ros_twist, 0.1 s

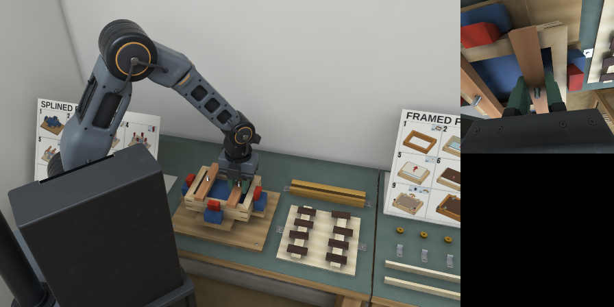R 10 -387 121, -1 0 -100, -77 -64 0, 25. Base. Camera -705 49 882, 68 -40 -61, -53 -85 -4

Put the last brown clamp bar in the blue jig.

twist: {linear: {x: 0.000, y: 0.000, z: 0.000}, angular: {x: 0.00, y: 0.00, z: 0.00}}
gripper: {position: 0.040}
cmd_vel: {linear: {x: 0.000, y: 0.000}, angular: {z: 0.00}}
